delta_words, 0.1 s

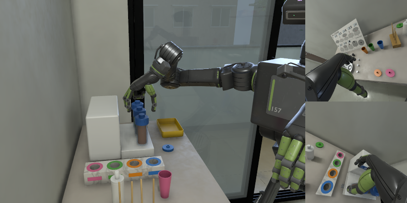R -42 302 829, 0 100 0, -100 0 6, 72, tips 15 3 124, 24 90 126, 6 91 125, -10 41 66, -21 39 59. L 279 277 414, 0 100 0, 79 0 61, 96, tips 15 12 123, 21 -106 124, 4 -106 125, -13 -107 122, -28 -104 102. Base. Camera 553, 0 32 95, 100 0 0

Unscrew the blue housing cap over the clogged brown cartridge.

R left 3 down 2 away 43 cw 8 close 1t500500500i500500500m500500500r500499500l500500500 L away 1 tipaway 0 B500500500
